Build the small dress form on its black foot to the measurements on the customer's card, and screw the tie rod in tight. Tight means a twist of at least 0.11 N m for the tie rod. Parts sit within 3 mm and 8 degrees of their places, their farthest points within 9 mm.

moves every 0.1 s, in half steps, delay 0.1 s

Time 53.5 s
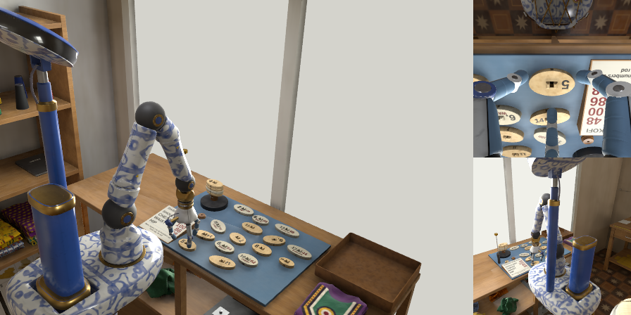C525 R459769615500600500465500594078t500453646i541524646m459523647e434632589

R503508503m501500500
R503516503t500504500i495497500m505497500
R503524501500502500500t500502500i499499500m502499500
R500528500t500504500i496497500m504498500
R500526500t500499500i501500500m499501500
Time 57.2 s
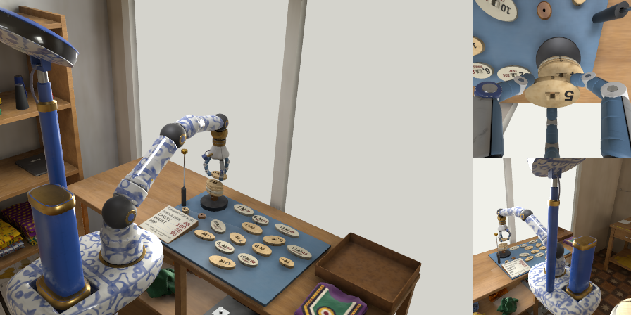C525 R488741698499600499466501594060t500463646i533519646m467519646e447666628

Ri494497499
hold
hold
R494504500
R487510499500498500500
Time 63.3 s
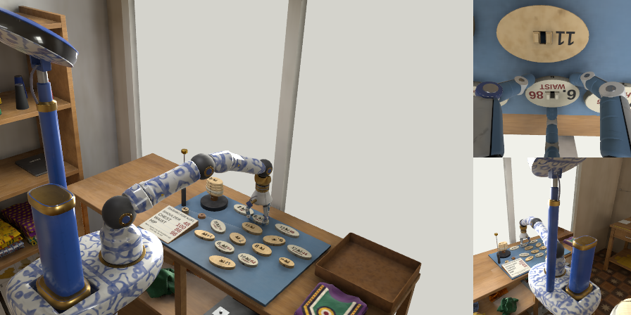C525 R535776665500600500463500593058t500463646i532518646m468518646e475689616

R477426518
R457416532
R441416542
R430420551500502500500
R427428554
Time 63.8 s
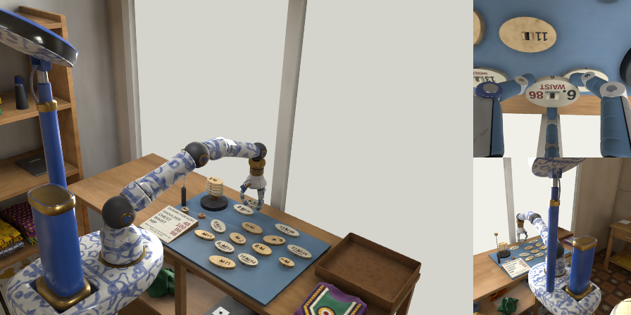C525 R527758671500600500463500593058t500463646i532518646m468518646e468676617

R423434556
R420436559
R416444560500502500500
R415458563
R420480559
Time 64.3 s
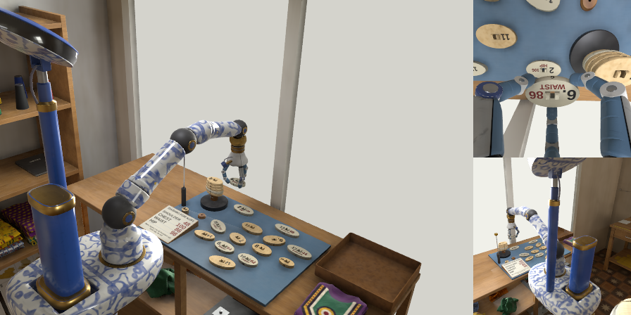C525 R506740686501600500464501593058t500463646i532518646m468518646e456667623

R430496553501500502500
R452510536
R475518518
R492514507
hold
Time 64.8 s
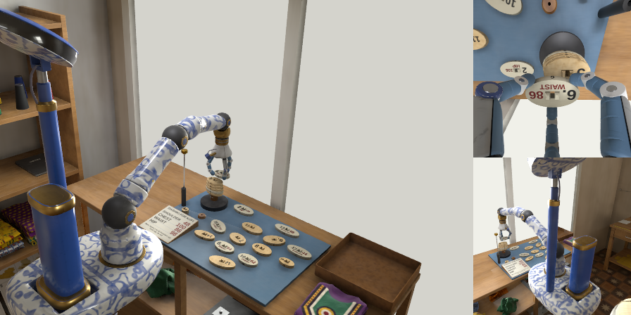C525 R491740698501600500464500593058t500463646i532518646m468518646e449667628

hold
R499498498
hold
hold
R491500499e488492502
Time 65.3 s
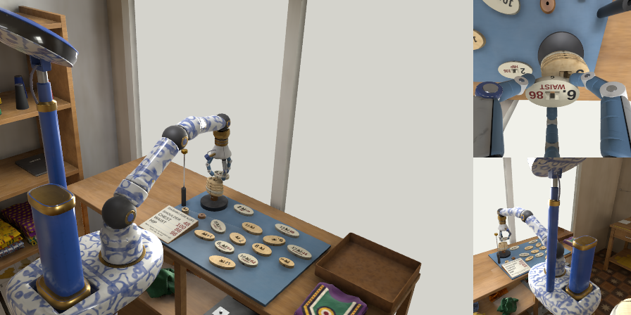C525 R490740698500600500464500593058t500463646i532518646m468518646e449667628

R480502499i493499499
R468506500500502500500
R463510499
R474516499500502500500
R489520500
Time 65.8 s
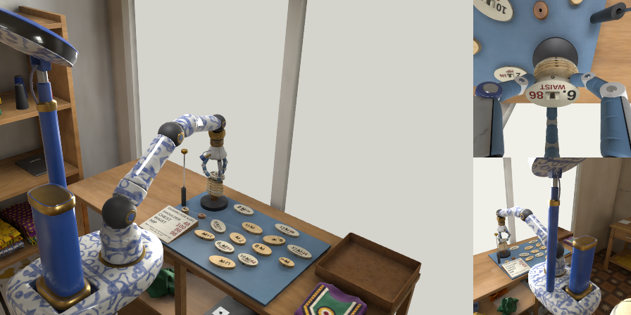C525 R484742698500600500465500594058t500464646i532519646m467518646e445664628

R498518501
R500514500
hold
R500502500
hold
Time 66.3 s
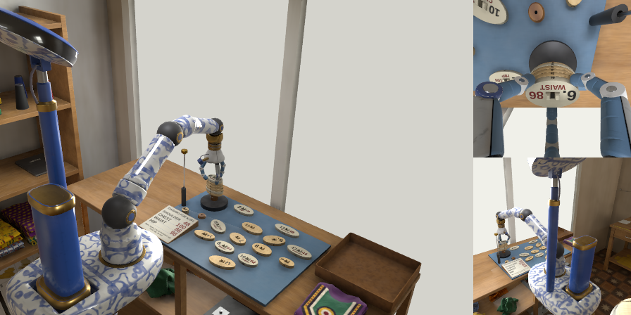C525 R483746698500600500466500594059t500463646i532519646m467519646e444664628

hold
R500500500t500502499i497498499m504498499
R500498500t500499500i500500501m501500500
Ri501501500m499500500
Rt500498500i501501500m499501500
Rt500498500i502501500m498501500
Rt500497500i502502500m498501500
R500496500t500494500i505503500m495503500
R500492500t500494500i505503500
R499482498
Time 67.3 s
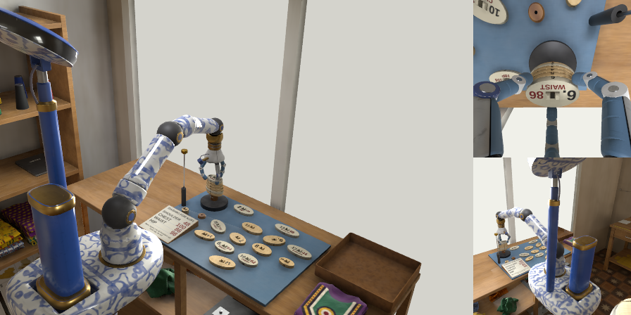C525 R483745698500600500466500594067t500459646i535521646m464520647e444664628

R500470496
R507456480500502500500m499501500
R515450460t500499501i501500500
R526468430500504500500
R536496405500508500500
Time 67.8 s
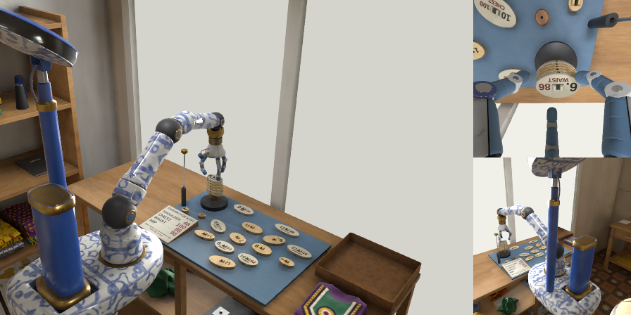C525 R484737694501600500467500594075t500455646i539523646m461523647e444658624

R540522394500510500500
R540538394498510501500
R540550394498510501500
R540556394500512500500
R540556394500512500500
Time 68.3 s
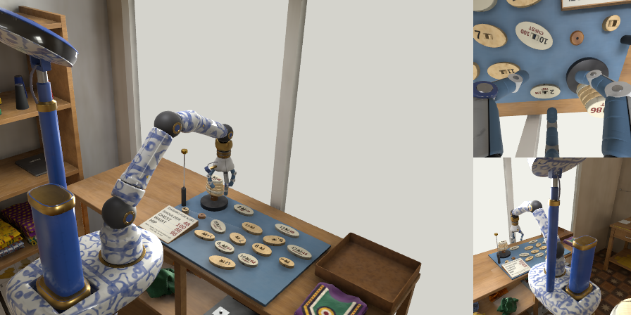C525 R495743667500600500474500597076t500454647i539523646m460523647e446647610

R539556397498512501500
R539558397498512501500
R538558399500510500500
R535560409500508500500
R529560426498506501500
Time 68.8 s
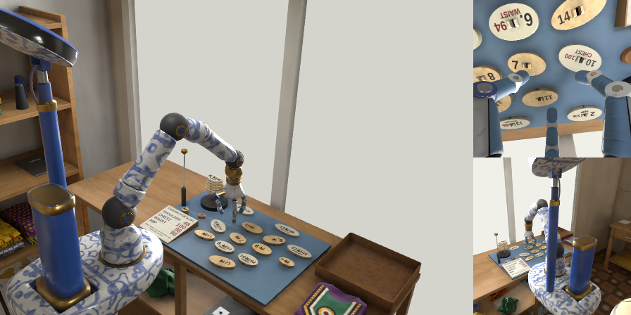C525 R505758640500600501485499599076t500454647i539523646m460523647e452646601

R519550454
R507534480
R502518493
hold
hold
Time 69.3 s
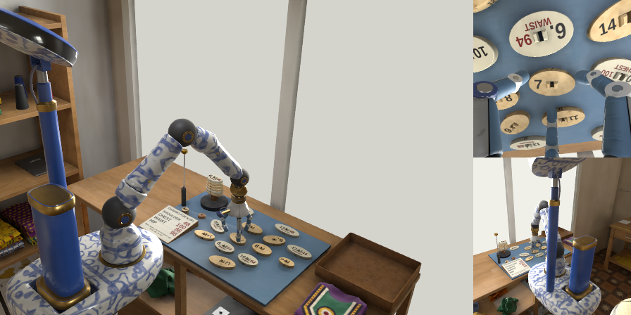C525 R509770629500600500488500599076t500454647i539523646m460523647e459650599

hold
R501506502
R501514502502502499500
R501524502
R501530502
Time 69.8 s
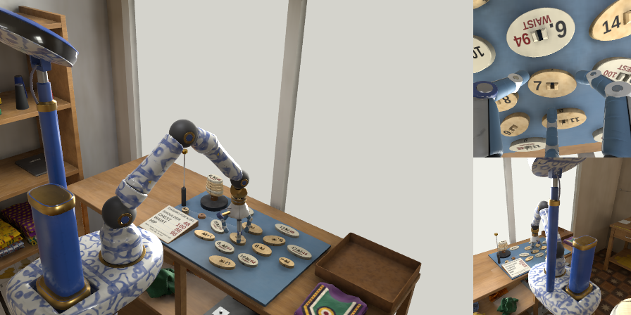C525 R510772629500600501488499599076t500454647i539523646m460523647e460650599

R501528502
R500518500
R500508500
hold
R500500500
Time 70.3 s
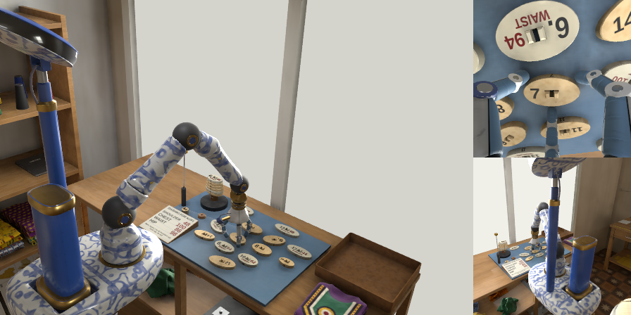C525 R510777629500600501489499599076t500454647i539523646m460523647e462653601

hold
Rt500503500i498499500m502499500
Rt500509500i493496500m507496500
Rt500512500i490494500m510494500
Rt500511500i490494500m510494500
Rt500503499i497498499m503498499
Rt500505498i493496498m507496498
R500498500t500506498m508496498
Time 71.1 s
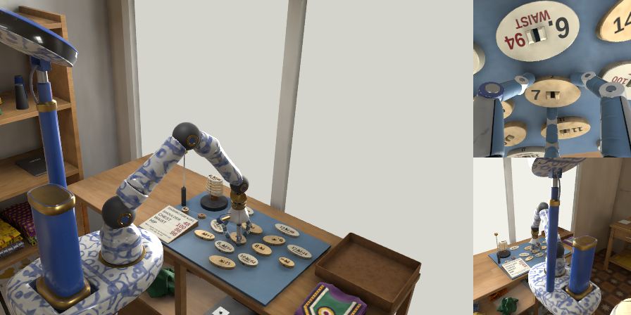C525 R510777629500600501489499599061t500463648i533519647m466519647e462653601

R500486500m508496498
R499470503
R494444517499498498500
R488424535500496500500
R480418559500494500500
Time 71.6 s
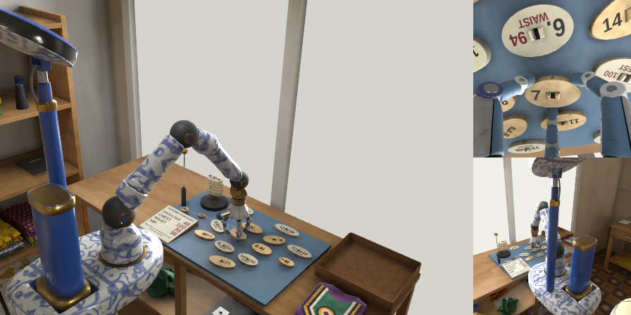C525 R509770630501600501488500599060t500463647i533519646m467519647e459650600

R475422578498492501500
R472428593498492501500
R469434598500490500500
R468438600500488500500
R468438600501488502500
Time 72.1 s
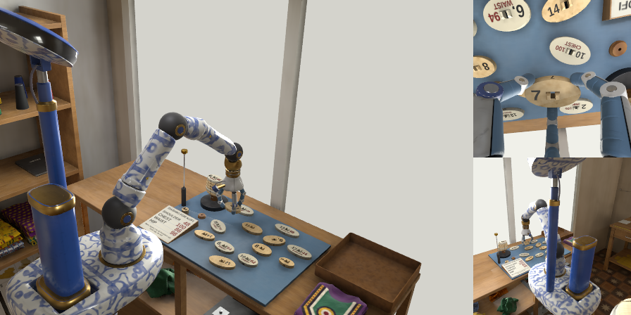C525 R503750651501600500481500598060t500463647i533519646m467519647e450646604

R468440600501488502500i492498498m507495498e482518541
R468442600500490500500e484524547
R466448606500490500500
R467460607500490500500
R469480602502492499500
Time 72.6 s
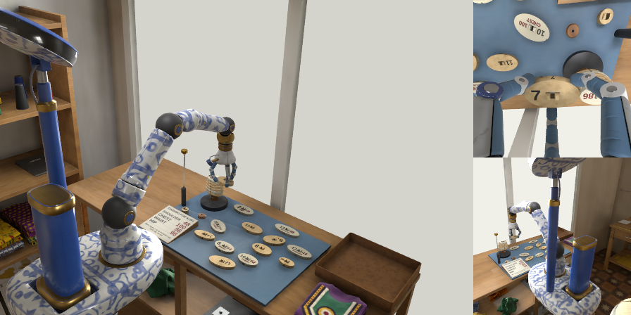C525 R494735678500600499471501596060t500463647i532520646m466519647e446652616

R472496593502494499500t500505499i494496499
R482510563
R491518533
R498512511
hold
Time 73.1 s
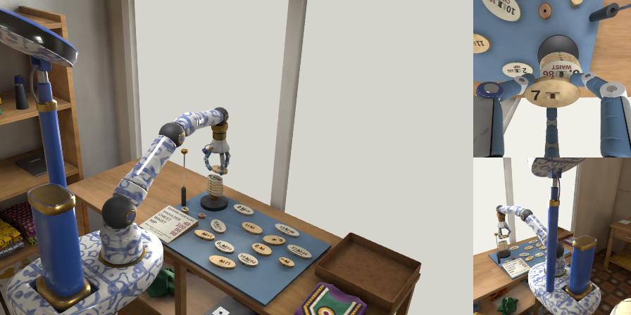C525 R488734698500600499467501594060t500463647i533519646m466519646e446665628

R500500500
hold
hold
R495504498
R486510497
R478520498500498500500
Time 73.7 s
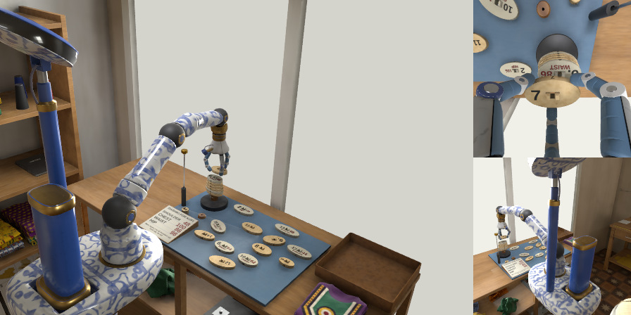C525 R487735698500600500467500594060t500463647i533519646m466519646e446665628

R475526497500496500500
R484526498
R493522498
R500518500
R500512500
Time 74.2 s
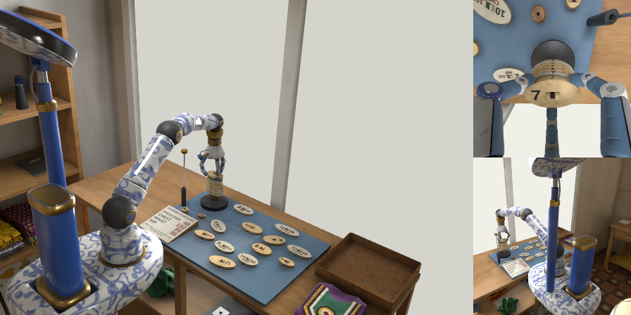C525 R483741698501600500465500594060t500463647i533519646m466519646e444663628

hold
Ri493497498m508497498
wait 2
Rt500502499i497499499m504498499
R500498500t500499500i500500501m500499500
Ri501500500m499500500
Rt500498500i501501500m499501500
Rt500498500i502501500m498501500
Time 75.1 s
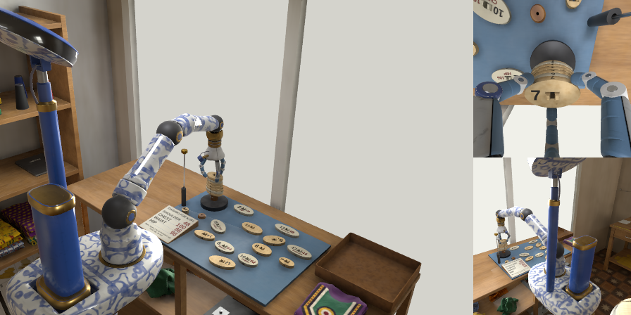C525 R483742698500600500465500594063t500462647i534519646m465520646e444663628

Rt500497500i502502500m498502500
R500496500t500492500i506504500m494504500
R500492500m496503500
R501480497t500495500m497502500
R505470492i502501500
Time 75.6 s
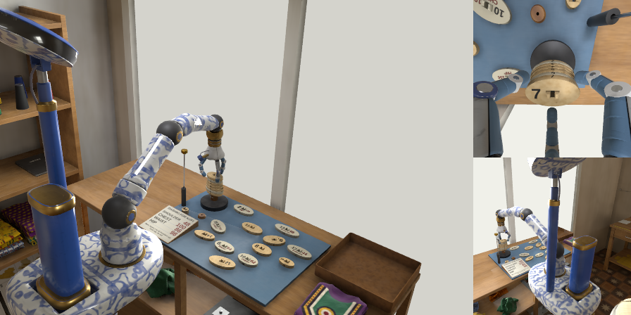C525 R483741698500600500465500594076t500454647i539523646m460523646e444663628

R517468472500506500500
R533474446500512500500
R551496420500520500500
R561520403500528500500
R566536395501534502500
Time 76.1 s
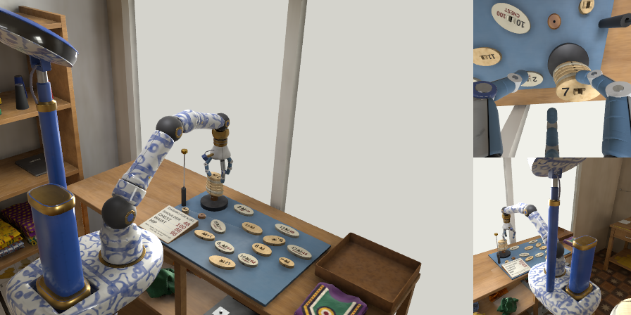C525 R491737685501600500476500597077t500453647i540524646m460523646e445656621

R566540393501538502500
R566540393498542501500
R566540395498546501500
R565542396500546500500
R566542395500546500500
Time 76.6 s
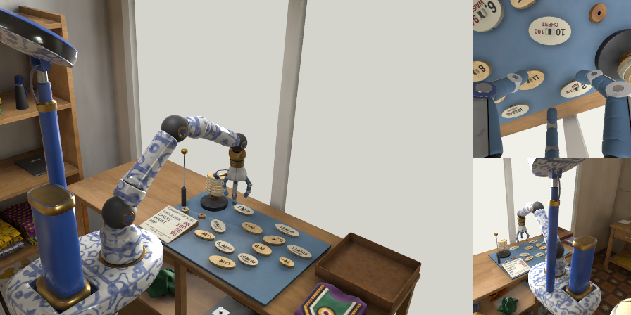C525 R509747657500600500514500599077t500453647i540524646m460523646e451651610

R566540395500544500500
R565540396500544500500
R566542395499540498500
R565544396499536498500
R559546404500530500500
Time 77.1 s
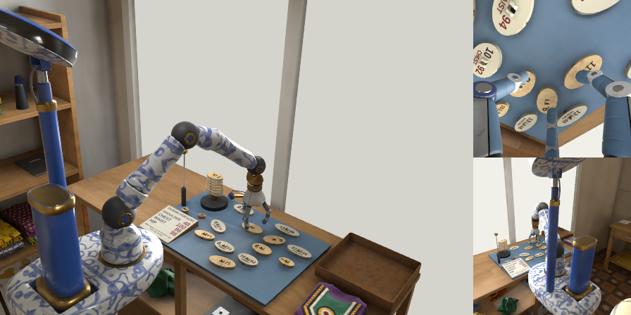C525 R527759629500600500551500586077t500453647i540524646m460523646e461653602

R551548420500524500500e539532485
R533544446500514500500
R517534476499506498500
R503518492499502498500
R499506498
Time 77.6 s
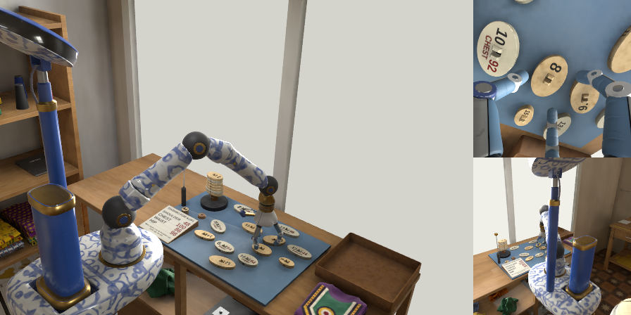C525 R536770614500600501563500577077t500453647i540524646m460523646e470660598

hold
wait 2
R500506500
R500514500
R500524500498502501500
R500528500
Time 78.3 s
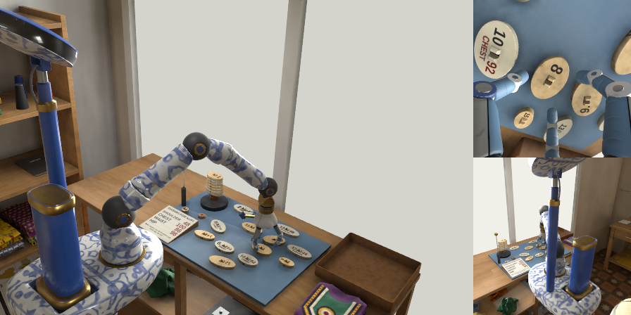C525 R536771614500600500563500577077t500453647i540524646m460523646e471661598

R500526500
R500518500
hold
hold
hold
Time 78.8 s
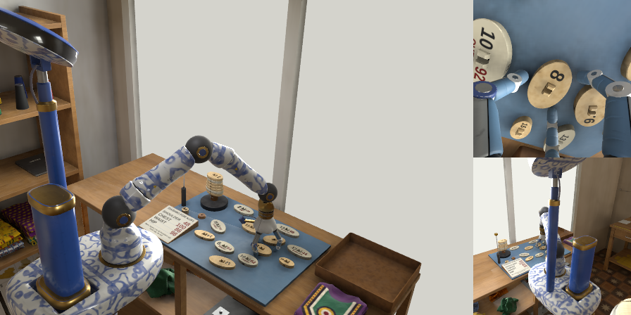C525 R536777614500600500564501577077t500453647i540524646m460523646e473664599

Rt500506500i495497500m505497500
Rt500511500i491494500m510494500
Rt500512500i490494500m510494500
Rt500502500i498499500m502499500
Rt500503499i495497499m504498499
Rt500505498i493495498m506496498
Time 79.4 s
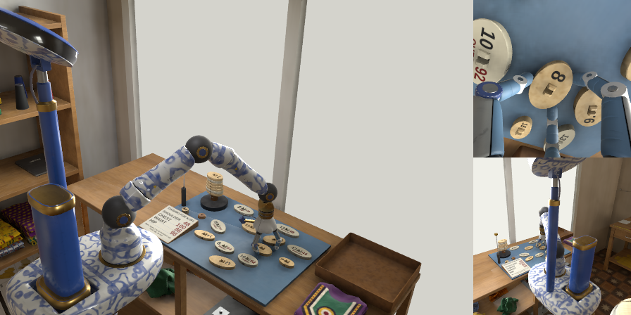C525 R536777614500600500564501577064t500460647i535521647m466520647e473664599

R500492500t500506498
R498478501t500508498i492494498m508495498
R492456512
R483430528
R469420553t500507499
R453426578
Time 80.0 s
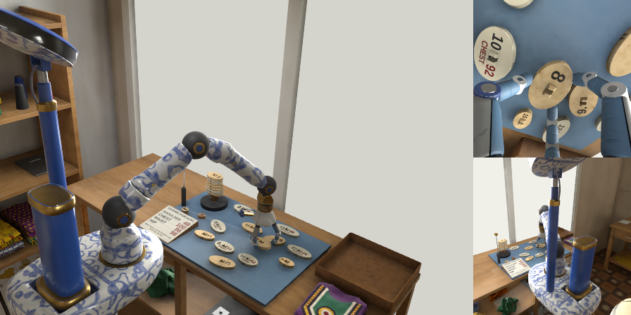C525 R534768617500600500564500577062t500461646i534520646m467519646e469659599

R444436595
R440442600
R440448600
R440448600
R439448603
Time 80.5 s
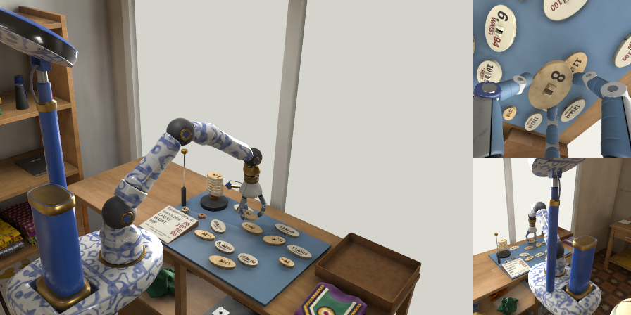C525 R520751640500600499564500577062t500461647i534520646m467519646e455651607

R440448600503500501500
R438450601
R439450603
R440454605
R440460605
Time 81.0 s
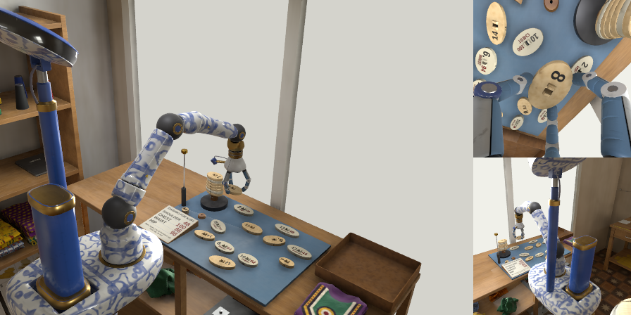C525 R504737668500600500564500577062t500461647i534520646m467519646e446651615

R440472600
R443486595
R455502578i493493499m506495499
R473514547
R489516521
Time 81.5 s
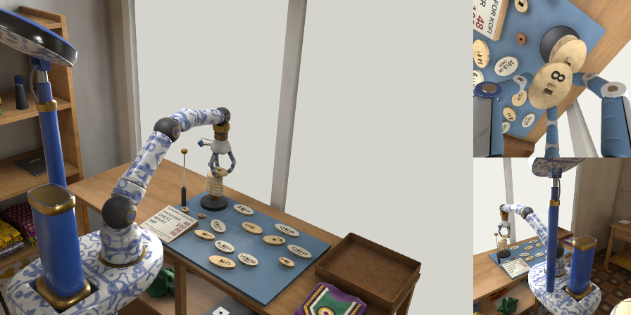C525 R489731693500600499564501577062t500461647i534520646m467519646e442660627

R496508506
hold
hold
hold
R498502507
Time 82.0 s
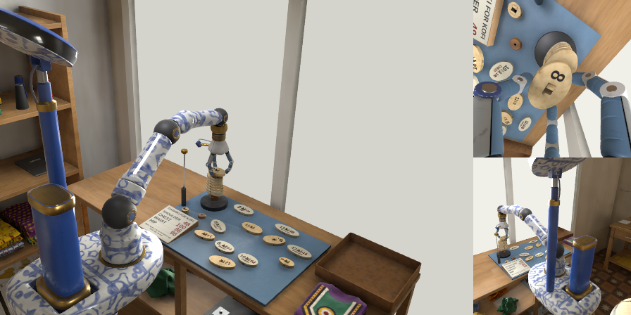C525 R487734696500600500564500577062t500461647i534519647m467519646e442662628

R494504513
R490510519
R489514521
R492518514
R498518505
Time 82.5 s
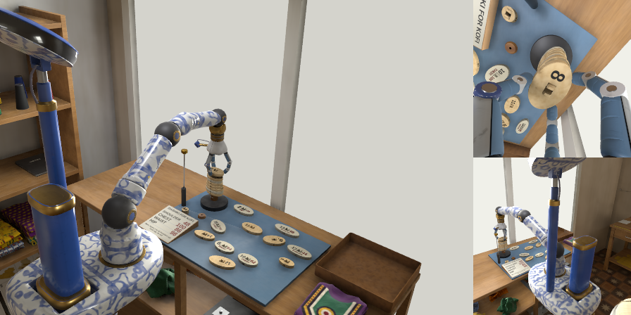C525 R485736700500600500564500577062t500461647i534519647m467519646e442665631

R500514500
R500512500
hold
hold
Rt500506499i494495498m504496499
R500500500t500502500i498498500m501499500
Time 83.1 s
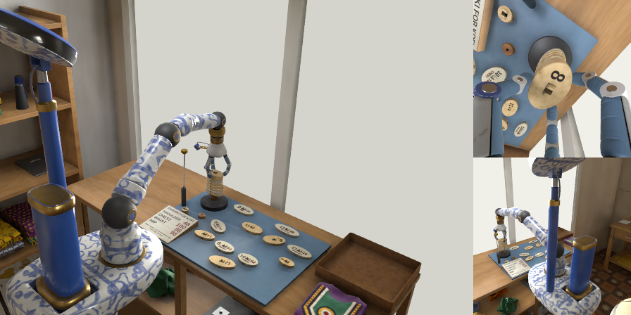C525 R485739700500600500564500577063t500460647i534520647m466519646e442666631

Rt500499500i501500500m499500500
Rt500499500i501501500m499501500
Rt500498500i502501500m498501500
R500498500t500498500i502501500m498501500
R500496500t500495500i505503500m495503500
R501492497t500494500i506503500m494503500
R501482497m495503500
R503470497i502501500
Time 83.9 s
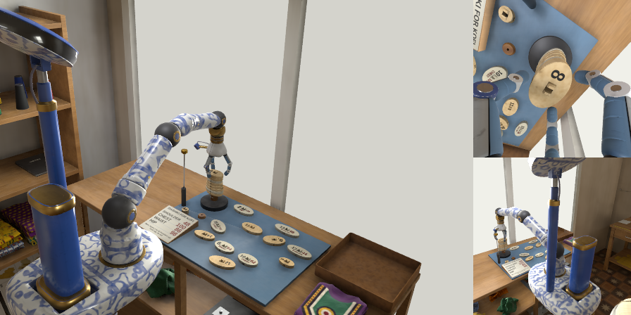C525 R485738700500600500564500577076t500453647i540523647m461523647e442666631

R512456487500502500500
R524450469500504500500
R545466446500508500500
R562492427500510500500
R573516416500512500500
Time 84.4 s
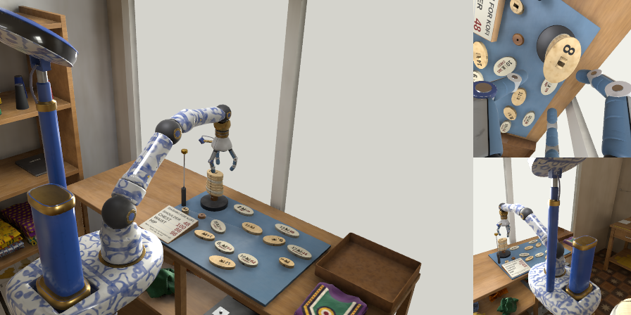C525 R492729692500600500567500574079t500452647i541523647m459524646e443661627

R576532413499514498500e520482469
R574542415499518498500e523492476
R574548415500518500500
R574550415500518500500
R573550416500520500500
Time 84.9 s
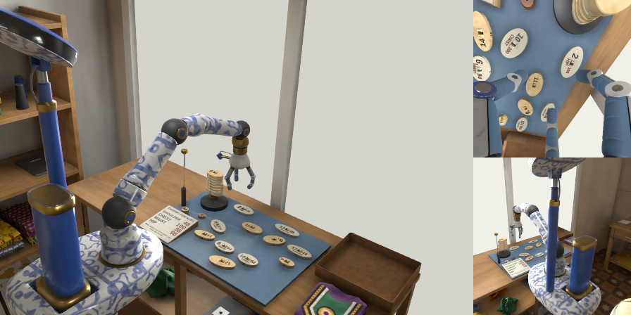C525 R512739669500600501577500564079t500452647i541523647m459524646e450657618

R571550419499520498500
R573550418499518498500
R574550415500518500500
R573550416500518500500
R573552416499516498500
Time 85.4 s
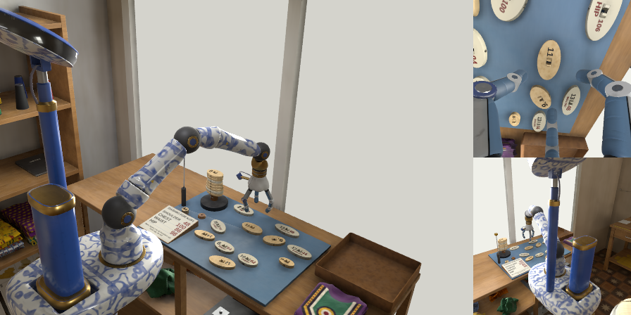C525 R532752647500600501587500549079t500452647i541523647m459524646e462662612

R570552419499514498500
R562554429499510498500
R552554441500508500500
R533546464500506500500
R515532483
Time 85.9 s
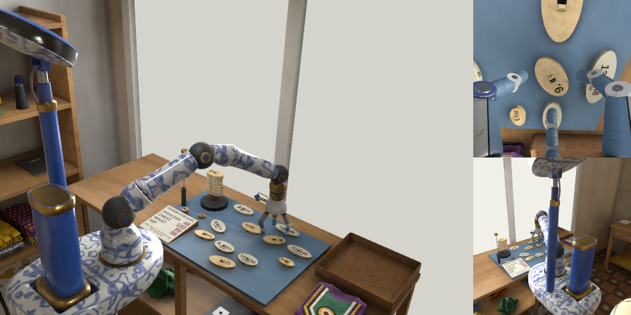C525 R548767628500600500592500540079t500452647i541523647m459524646e475673605

R503516497
hold
R500500500
hold
R500500500
R498506501
R497514499500502500500
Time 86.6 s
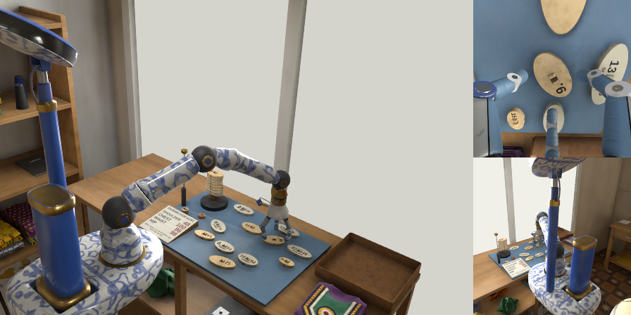C525 R549770627500600500592500539079t500452647i541523647m459524646e477676605

R497526499
R497532499
R498528501
R500518500
R500510500
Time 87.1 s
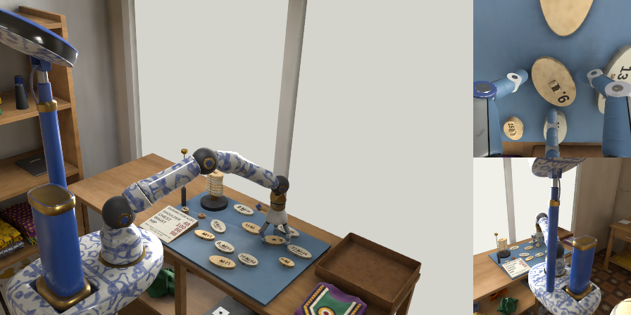C525 R549776627500600500592500538079t500452647i541523647m459524646e478679605

hold
hold
Rt500503500i497499500m502499500
Rt500509500i493496500m507496500
Rt500512500i489494500m510494500
Rt500512500i490494500m510494500
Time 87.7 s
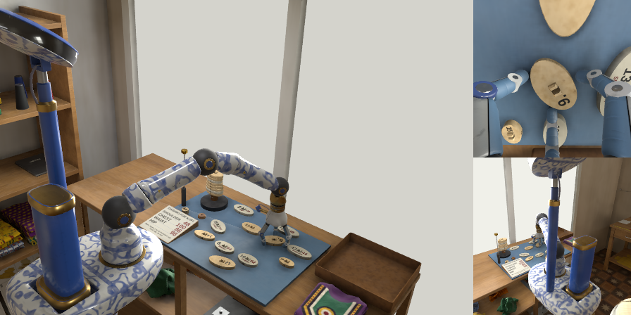C525 R549777627500600500592500538075t500455647i539523647m461523647e478679605

Rt500504499i496498499m504498499
Rt500506498i492495497m506497498
R500498500
R500486500
R497468503499502498500
R486440514500506500500
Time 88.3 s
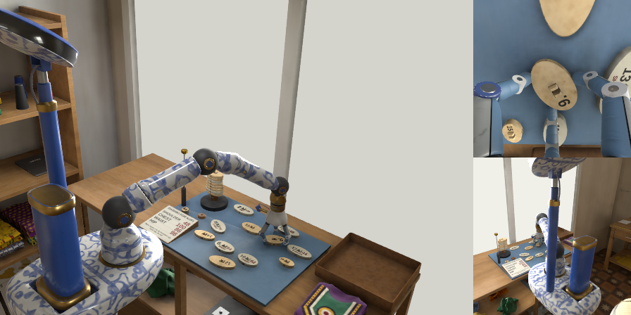C525 R549776627500600500592500538064t500460647i535520646m466519646e478679605

R473416530500512500500
R456410547500522500500
R444414565500530500500
R435420575501536502500
R432424578501538502500e439464537
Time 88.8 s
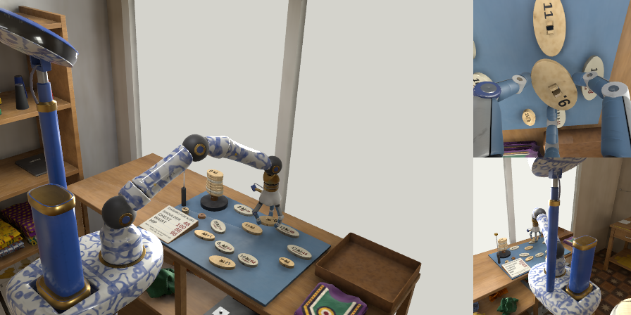C525 R540756637501600500597499523064t500460647i535520646m466519646e468666609

R430426579501536502500
R430428581500534500500
R436432574500530500500i493494499m506498499
R444440565501524502500
R458458546501516502500
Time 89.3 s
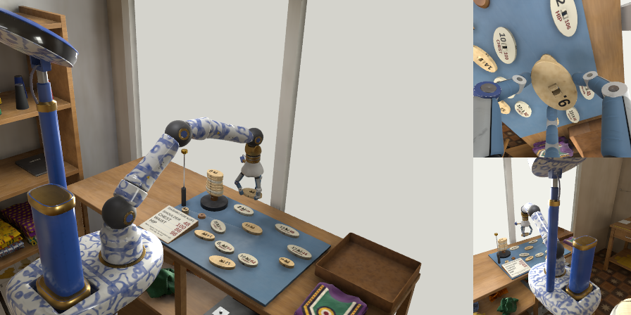C525 R522737658501600500600499492064t500460647i535520646m466519646e452657617

R475474529
R488488513500502500500
hold
hold
R500500500501500502500
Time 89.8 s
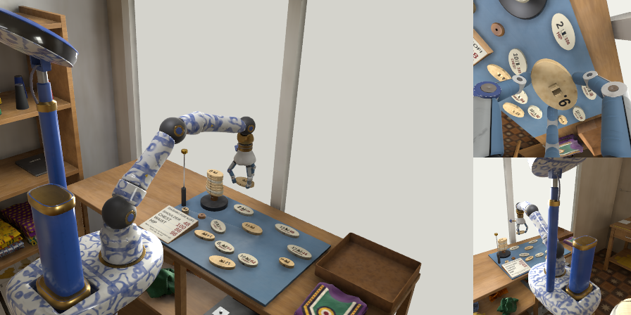C525 R516730665501600500599499484064t500460647i535520647m466520646e448656619

R500500500
hold
B500501500
B500507500
B500519500
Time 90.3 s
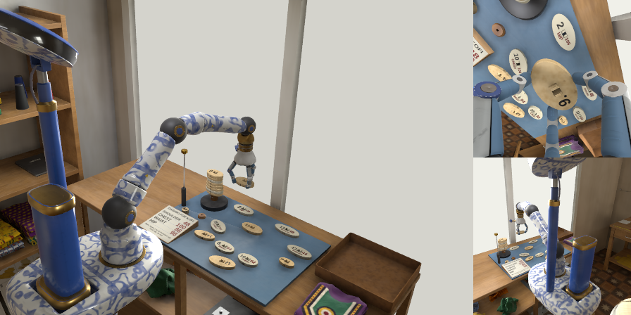C525 R516730665500600500599500484064t500460647i535520647m466520646e449656619

B500531500
B500538500
B500538500
B500531500
B500519500
